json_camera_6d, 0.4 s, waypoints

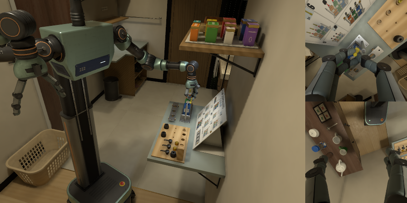R -366 -3 641, -3 86 51, 57 -40 72, 126, tips 0 -75 146, 12 74 147, -12 74 147. L 273 -24 1404, 6 87 50, -91 25 -33, 0, tips 0 7 144, 12 -9 147, -12 -1 143. Base. Camera 882, 3 -86 -51
{"right": {"position": [-0.366, -0.003, 0.641], "rotation": [-0.823, -0.308, 0.477, 0.567, -0.404, 0.718], "gripper": 0.126, "thumb": [0.000, -0.075, 0.146], "index": [0.012, 0.074, 0.147], "middle": [-0.012, 0.074, 0.147]}, "left": {"position": [0.273, -0.024, 1.404], "rotation": [0.412, 0.432, -0.802, -0.909, 0.249, -0.333], "gripper": 0.000, "thumb": [0.000, 0.007, 0.144], "index": [0.012, -0.009, 0.147], "middle": [-0.012, -0.001, 0.143]}, "base": [0.000, 0.000, 0.000]}

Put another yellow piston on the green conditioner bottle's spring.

{"right": {"position": [-0.366, -0.003, 0.641], "rotation": [-0.823, -0.308, 0.477, 0.567, -0.403, 0.718], "gripper": 0.126, "thumb": [0.000, -0.075, 0.146], "index": [0.012, 0.074, 0.147], "middle": [-0.012, 0.074, 0.147]}, "left": {"position": [0.277, -0.088, 1.478], "rotation": [0.480, 0.417, -0.772, -0.876, 0.283, -0.391], "gripper": 0.000, "thumb": [0.000, -0.005, 0.138], "index": [0.012, 0.008, 0.139], "middle": [-0.012, 0.003, 0.141]}, "base": [0.000, 0.000, 0.000]}
